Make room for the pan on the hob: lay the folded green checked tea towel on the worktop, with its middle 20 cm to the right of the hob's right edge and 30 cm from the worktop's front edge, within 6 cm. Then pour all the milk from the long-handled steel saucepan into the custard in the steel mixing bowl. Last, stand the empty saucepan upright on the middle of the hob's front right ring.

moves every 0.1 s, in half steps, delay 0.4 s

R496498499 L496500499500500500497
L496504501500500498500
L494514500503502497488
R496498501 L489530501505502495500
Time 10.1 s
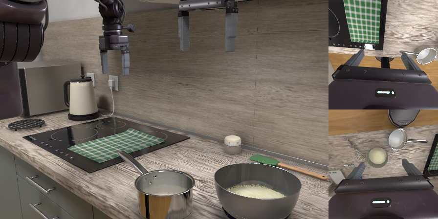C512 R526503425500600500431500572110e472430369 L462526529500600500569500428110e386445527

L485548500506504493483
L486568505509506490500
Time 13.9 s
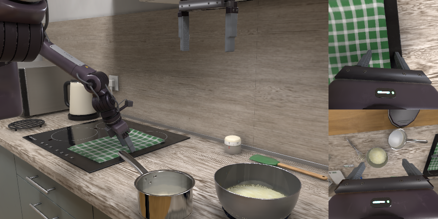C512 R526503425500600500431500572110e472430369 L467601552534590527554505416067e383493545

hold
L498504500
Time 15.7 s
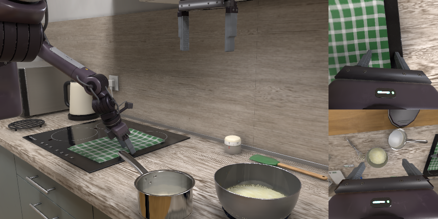C512 R526503425500600500431500572110e472430369 L467602552535590527554505416067e383495545

L495508505
L492506508500500502477
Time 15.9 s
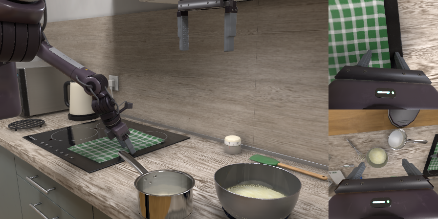C512 R526503425500600500431500572110e473430369 L467602552535590527554504416066e383495545

L488504513
L489506512500500500477
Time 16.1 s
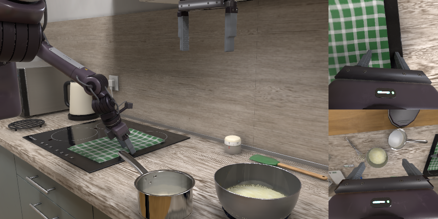C512 R526503425500600500431500572110e473430370 L467602552535590527554504416067e383495545

L487506509
L488506507500500500490
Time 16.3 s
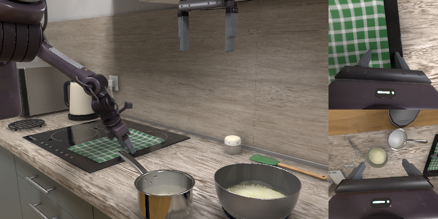C512 R526503425500600500431500572110e473430370 L467602552535590527553504416063e383495545

L487506509
L490508508498500501490
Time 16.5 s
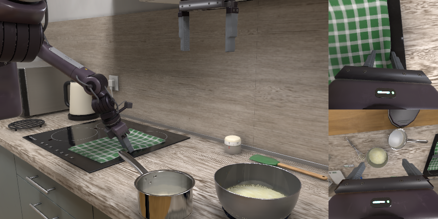C512 R527503425500600500431500572110e473430370 L466602554535590527554505416037e382495546

L487508511498500501490
L487508509498500500493
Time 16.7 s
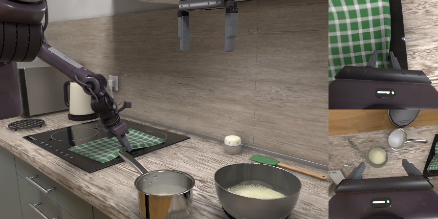C512 R526503425500600500431500572110e472430370 L465602555535589528554505416026e381495546

L487508511500500500493
L487508511
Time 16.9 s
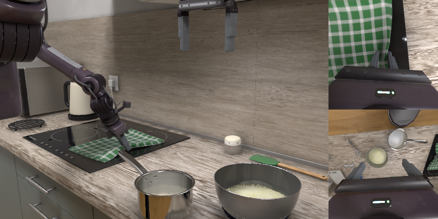C512 R526503425500600500431500572110e472430369 L465602556535590528554505416014e380495546

hold
hold
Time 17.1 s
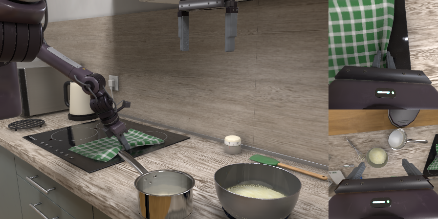C512 R526503425500600500431500572110e472430370 L464602557535589527554504416007e379495547

L494502499
L499492496
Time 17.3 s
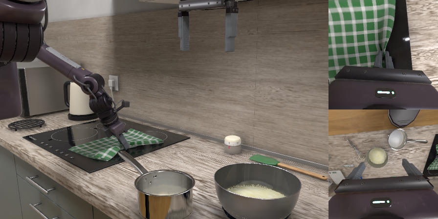C512 R526503425500600500431500572110e473430370 L464602558536589528554505416007e379495547

L506476491e511484499
L512460485e513476499
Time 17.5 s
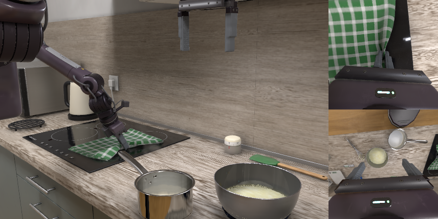C512 R526503425500600500431500572110e472430370 L463602559536589527554504416007e378495547

L516452479
L516454479
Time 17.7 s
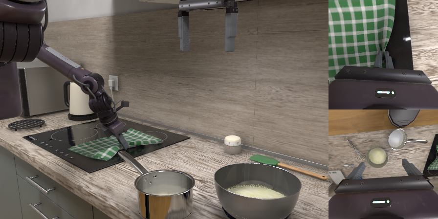C512 R526503425500600500431500572110e473430370 L463602558535590527554505416007e378495547

L510464484
L504478491
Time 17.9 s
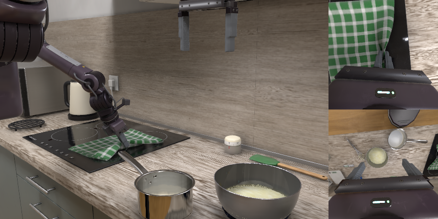C512 R526503425500600500431500572110e472430370 L464599558535590527554505416007e379493547

L501490496
L500496500
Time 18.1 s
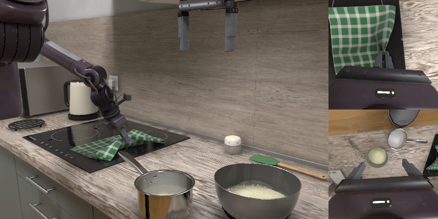C512 R526503425500600500431500572110e472430369 L466594555535590527554505416007e379490547

hold
hold
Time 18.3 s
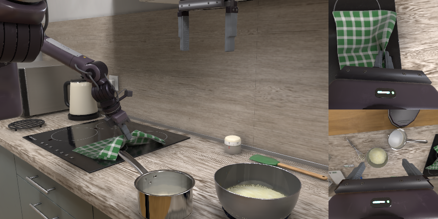C512 R526503425500600500431500572110e472430369 L467590554535590527554505416007e380489547

hold
hold
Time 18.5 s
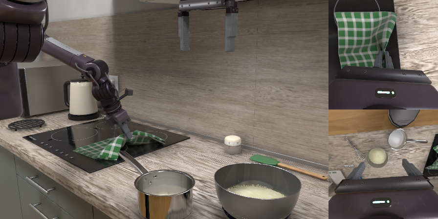C512 R526503425500600500431500572110e472430369 L468590553535590527554505416007e380488546

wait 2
Le491526504
Le480548505
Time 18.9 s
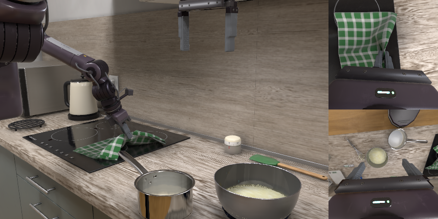C512 R526503425500600500431500572110e472430369 L468590553535590527554505416007e380488546

L496500499e478552505
Le484552500
Le482556497
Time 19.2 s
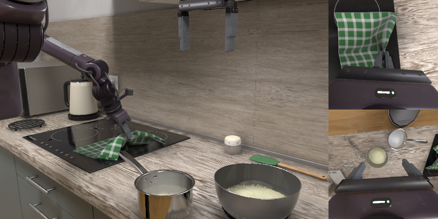C512 R526503425500600500431500572110e472430369 L468590554535590527554505416007e380488546

Le485556494
Le486554492
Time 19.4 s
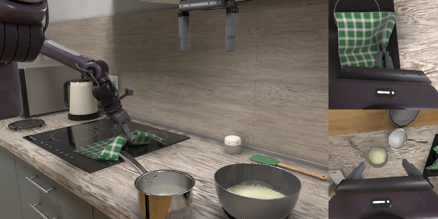C512 R526503425500600500431500572110e472430369 L468590553535590527554505416007e377493547

Le490552489
Le491552487
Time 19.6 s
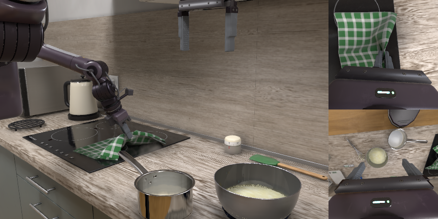C512 R526503425500600500431500572110e472430369 L468590554535590527554505416007e374502547

Le492554483
Le494552482
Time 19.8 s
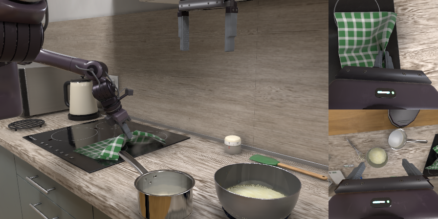C512 R526503425500600500431500572110e472430369 L468590553535590527554505416007e373505547

Le495550480
Le498550477
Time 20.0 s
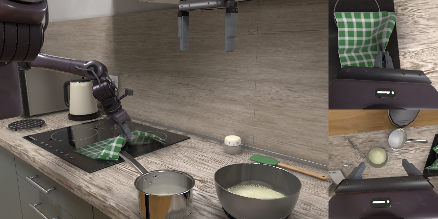C512 R526503425500600500431500572110e472430369 L468590554535590527554505416007e371510546

Le501550473
Le501550471
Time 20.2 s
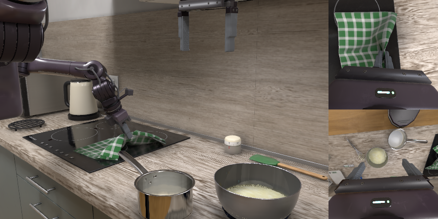C512 R526503425500600500431500572110e472430369 L468590554535590527554505416007e369516544

Le504548470
Le505548466
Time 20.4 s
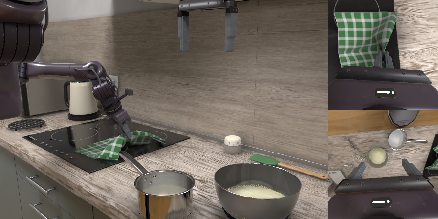C512 R526503425500600500431500572110e472430369 L468590554535590527554505416007e368524541

L499498498e508542467
L504498491e512524478
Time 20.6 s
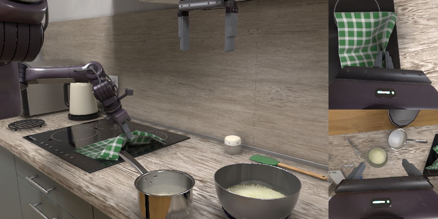C512 R526503425500600500431500572110e472430369 L468590553535590527554505416007e368527540

L515498483500502498500
L528498472501502496500
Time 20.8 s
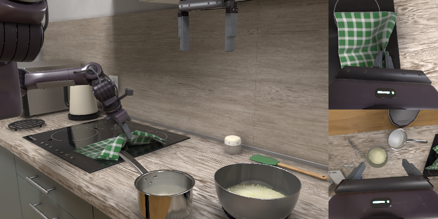C512 R526503425500600500431500572110e472430369 L468590554535590527554505416007e368535534

L542498459501502496500
L555496446501502494500
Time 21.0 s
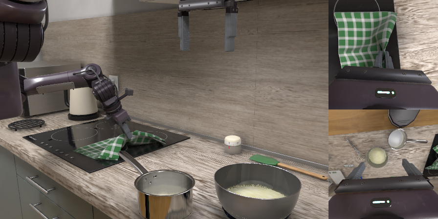C512 R526503425500600500431500572110e472430369 L468590553535590527554505416007e368538532

L564496436502502492500
L569496431502502492500
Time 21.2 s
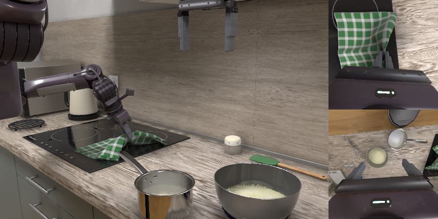C512 R526503425500600500431500572110e472430369 L470590551536589527553504415007e370539531

L571496432502502492500
L571496432502504492500e557492480
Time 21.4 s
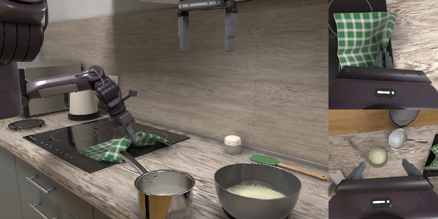C512 R526503425500600500431500572110e472430369 L474590548537589527553504415007e372539530

L570496429502504492500e557488478
L572494430502504492500e558486474
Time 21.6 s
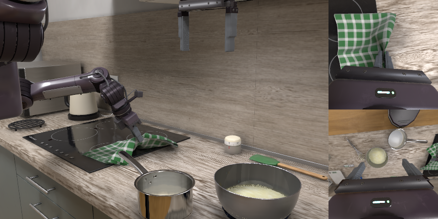C512 R526503425500600500431500572110e472430369 L483590539540588527552503415007e380541526

L569498431502504492500e559486470
L564502436502502492500e556486469
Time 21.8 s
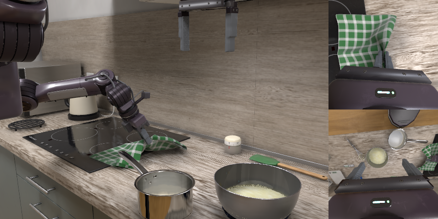C512 R526503425500600500431500572110e472430369 L492590531542586527551502414007e386540523

L556504442501502494500e552484468
L550510449501502494500
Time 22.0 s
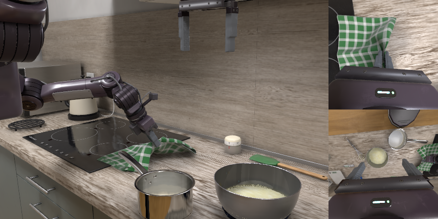C512 R526503425500600500431500572110e472430369 L500589523545585527550502413007e392539520

L542518457
L532526463
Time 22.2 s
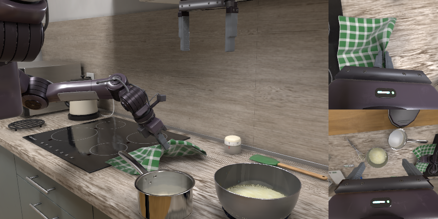C512 R526503425500600500431500572110e472430369 L506589517547584528549501413007e395538519

L527528468
L523530473
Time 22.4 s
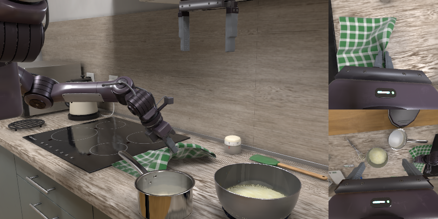C512 R527503425500600500431500572110e472430369 L513590511548583528549501413007e401537515

L519528476
L516524479
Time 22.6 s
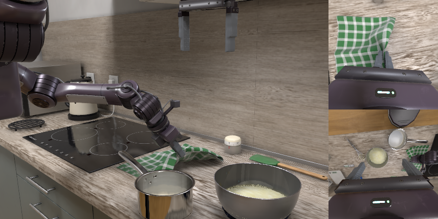C512 R526503425500600500431500572110e472430369 L519593505550582528549500413007e407535509

L511518482
L505510489
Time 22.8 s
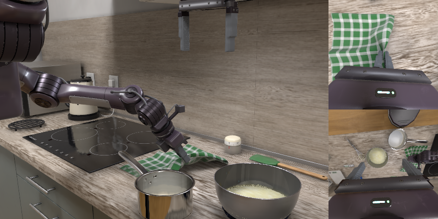C512 R526503425500600500431500572110e472430369 L521596502550582528549501413007e409535507

L501506494
hold
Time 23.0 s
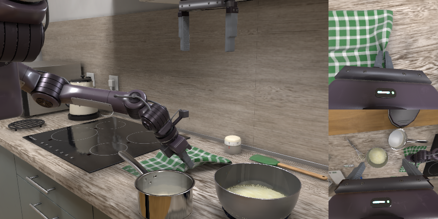C512 R526503425500600500431500572110e472430369 L524600499550582528549500413007e413534502

hold
hold
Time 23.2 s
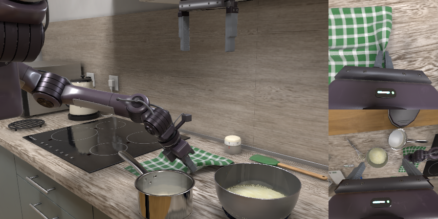C512 R526503425500600500431500572110e472430369 L526602498550582528549500413007e414533501

hold
hold
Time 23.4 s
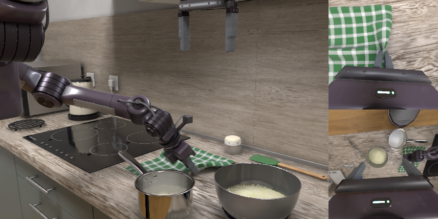C512 R526503425500600500431500572110e472430369 L526603497550582528549500413007e414533499

hold
L496498499500502498496
R491500494506502501500 L496498499500502498497
R487502488511506505493 L496498499498500500513
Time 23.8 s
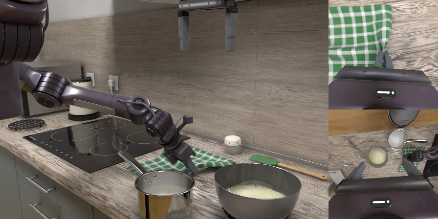C512 R526503425500600500431500572110e472430369 L526603497550582528548500413007e414533499

R480504480520508511500
R474510475528510518485e495536433 L498496500500500500529
R465514475536510522500e490548419 L498492500
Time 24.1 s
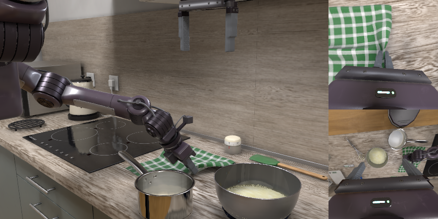C512 R526503425500600500431500572110e472430369 L526603497550582528548500412007e414533500

R456516480541508525479e490564413 L496486499500500500537
R451518491541504527500e496576420 L492474500
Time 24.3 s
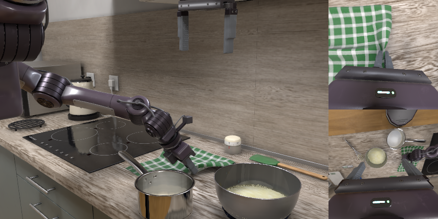C512 R525503424498600504432495574110e473432365 L526603497550582527548500412007e414533500

R450520502537500524493 L489464503
R451520512533496523500 L484452504
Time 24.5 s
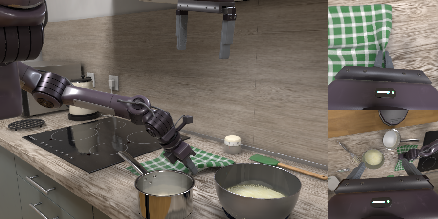C512 R522505420490598519437479575110e471439352 L526602497550582527548500412007e414533500

R451520520534490521493 L478440505e488498524
R447520530534486521500 L470432505e483502525
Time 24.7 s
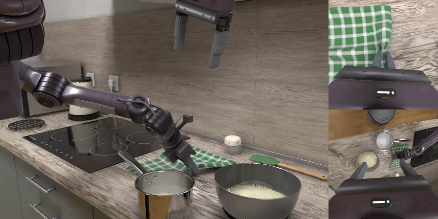C512 R519506419484594531441466573089e470443347 L526601496550582527548500412021e414533500

R441520538532482521492 L458428512500496498500e477510525
R431520550534478521500 L444432525502494499500
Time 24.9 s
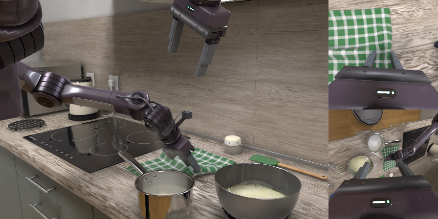C512 R513509419473584547446447565082e470458336 L525596497550582527548500412044e412534503

R424520561536472520491 L432440538502492499500
R416522571534464519500 L417450551502488499500
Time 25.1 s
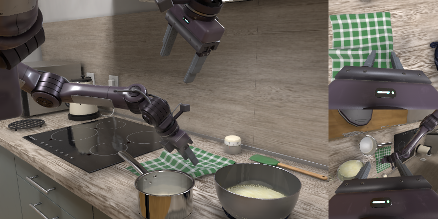C512 R509511421467577554447437558075e470462334 L524591497550582527548500412044e411534505

R410526578531460516493 L406458560505486497500
R407528579526458513500 L400466567505484497500
